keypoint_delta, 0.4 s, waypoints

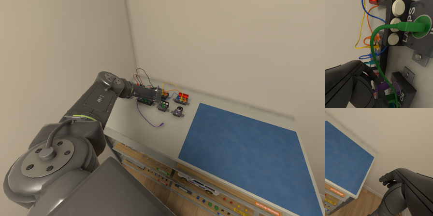R 510 314 -97, 0 100 0, 59 0 81, 81, tips 13 -10 103, 18 89 104, 3 90 105, -11 90 102, -24 88 86. L -95 578 671, -62 71 34, -48 0 -88, 4, tips 15 -27 90, 16 -48 92, 5 -38 54, -9 -36 48, -18 -35 43. Base. Head 37 46. Camera 624, 0 72 70, 100 0 0

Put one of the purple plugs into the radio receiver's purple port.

R499500500t500500500i500500500r500500500 L493504490503500504499500496t500495498i501504498m500500500r500500499l500500500 B500500500
